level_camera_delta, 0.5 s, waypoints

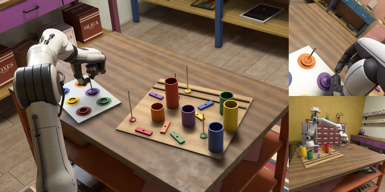R -290 837 1328, 4 100 7, 59 -8 81, 0, tips 24 52 154, 26 80 156, 9 64 89, -14 61 80, -31 59 73. Base. Camera 902, -6 57 82, 100 10 0

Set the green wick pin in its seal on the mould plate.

R500500500500500500504t500497501i499505500m499499511r500496513l501498510 B500500500
